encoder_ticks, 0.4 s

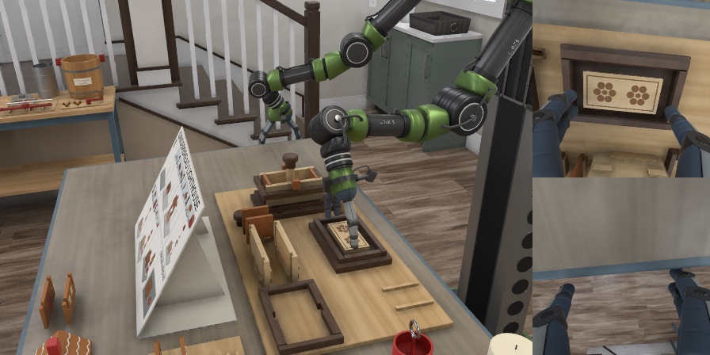R joints 18 37 40 -13 -116 -19, 569 -399 -15, 0 0 -100, 100 0 0, 126, tips 0 -75 146, 12 74 147, -12 74 147. L joints 5 27 72 -39 -97 -102, 615 338 69, -6 -2 -100, 0 100 -2, 120, tips 0 70 145, 12 -68 147, -12 -68 147. Torso joints 813. Base. Camera 1002 1291 699, -19 -88 -44, -97 23 -4
2250,2474,2504,1905,733,1829,126,0,-75,146,12,74,147,-12,74,147,2109,2355,2869,1603,949,887,120,0,70,145,12,-68,147,-12,-68,147,813,0,0,2048

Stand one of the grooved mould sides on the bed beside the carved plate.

2250,2474,2505,1905,733,1829,126,0,-75,146,12,74,147,-12,74,147,2146,2351,2895,1607,926,904,88,0,52,145,12,-52,147,-12,-51,147,813,0,0,2048
